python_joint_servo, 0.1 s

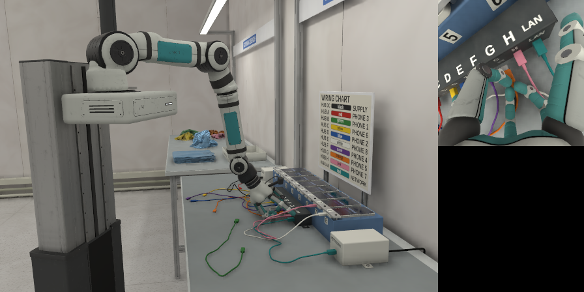R joints -55 83 86 -136 26 -19, 464 449 870, 53 23 -82, -71 -40 -58, 8, tips 0 -11 132, 106 -35 135, 9 9 133, -9 9 133, -106 -35 135. Torso joints 994. Base. Camera 636 -948 1366, -27 95 -16, 96 27 -3
arm.servo_j([-0.964, 1.450, 1.493, -2.381, 0.460, -0.325])
arm.gripper.move(0.008)
arm.move_thumb(0.000, -0.011, 0.132)
arm.move_index(0.106, -0.035, 0.135)
arm.move_middle(0.009, 0.009, 0.133)
arm.move_ring(-0.009, 0.009, 0.133)
arm.move_little(-0.106, -0.035, 0.135)
torso.move(0.994)
base.move(0.000, 0.000, 0.000)

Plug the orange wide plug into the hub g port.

arm.servo_j([-0.963, 1.451, 1.487, -2.371, 0.455, -0.345])
arm.gripper.move(0.009)
arm.move_thumb(0.000, -0.012, 0.133)
arm.move_index(0.112, -0.036, 0.129)
arm.move_middle(0.007, 0.010, 0.133)
arm.move_ring(-0.007, 0.010, 0.133)
arm.move_little(-0.110, -0.035, 0.132)
